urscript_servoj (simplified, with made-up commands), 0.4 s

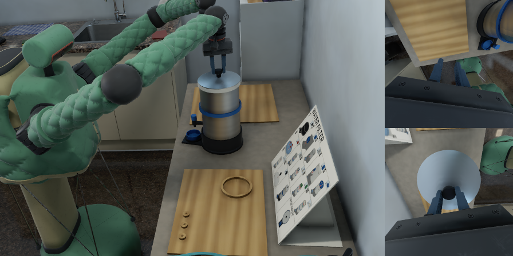R joints 125 24 -102 90 -59 93 -37, 757 -3 345, 0 0 -100, -99 -16 0, 30. L joints 116 51 -87 103 -68 108 -149, 704 275 344, 0 0 -100, -41 -91 0, 28. Torso joints 471. Base. Camera 832 -1430 984, -12 84 -53, 99 9 -8
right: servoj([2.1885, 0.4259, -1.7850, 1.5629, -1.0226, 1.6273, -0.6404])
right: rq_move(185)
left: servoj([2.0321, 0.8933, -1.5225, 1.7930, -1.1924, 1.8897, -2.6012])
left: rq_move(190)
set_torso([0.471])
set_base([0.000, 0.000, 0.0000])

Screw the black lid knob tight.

right: servoj([2.2957, 0.3960, -1.9471, 1.5672, -0.9210, 1.5295, 0.2485])
right: rq_move(206)
left: servoj([2.0312, 0.8920, -1.5232, 1.7907, -1.1931, 1.8894, -2.6025])
set_base([0.000, 0.000, 0.0003])
